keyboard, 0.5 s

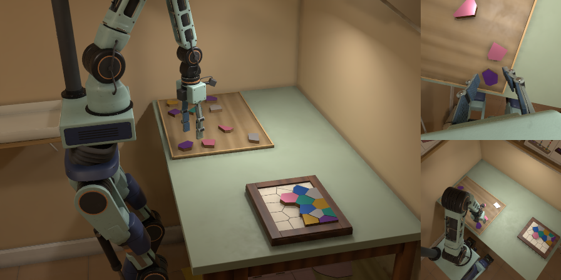R -87 831 1664, -1 100 1, 64 1 -77, 65. Base. Camera 907, -1 47 89, 100 3 0

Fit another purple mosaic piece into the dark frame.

B -25 -5 0.0
